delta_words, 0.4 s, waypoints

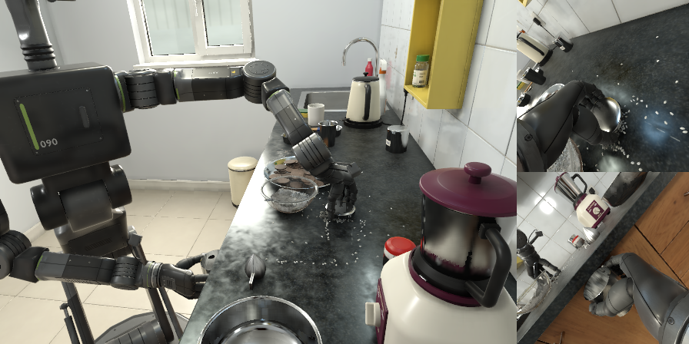R -138 556 654, 84 9 54, 54 0 -84, 68, tips 14 6 124, 21 88 125, 4 89 125, -12 90 121, -28 89 109. L 196 483 774, 3 100 -1, -72 1 -69, 72, tips 14 -2 124, 22 -89 125, 4 -89 125, -13 -82 121, -28 -84 109. Camera 1410, -3 42 91, 100 6 0

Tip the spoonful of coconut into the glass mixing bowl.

R right 0 close 15t500522498i500488500m500494499r500496500l500500500 L left 3 up 7 away 11 ccw 1 close 15t502469498i499518499m500509499r500503499
